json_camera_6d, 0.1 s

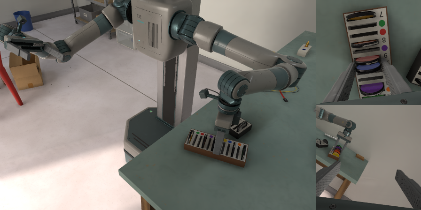R -412 -178 887, 80 43 -43, -53 15 -84, 128. L 220 143 874, -1 79 62, 38 -57 73, 59. Camera 691, 1 -79 -62
{"right": {"position": [-0.412, -0.178, 0.887], "rotation": [0.298, -0.890, -0.344, -0.527, 0.147, -0.837], "gripper": 0.128}, "left": {"position": [0.220, 0.143, 0.874], "rotation": [-0.924, -0.242, 0.296, 0.382, -0.567, 0.730], "gripper": 0.059}}

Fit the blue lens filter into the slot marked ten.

{"right": {"position": [-0.412, -0.178, 0.887], "rotation": [0.298, -0.891, -0.343, -0.527, 0.146, -0.837], "gripper": 0.128}, "left": {"position": [0.220, 0.144, 0.876], "rotation": [-0.924, -0.243, 0.295, 0.382, -0.567, 0.730], "gripper": 0.078}}
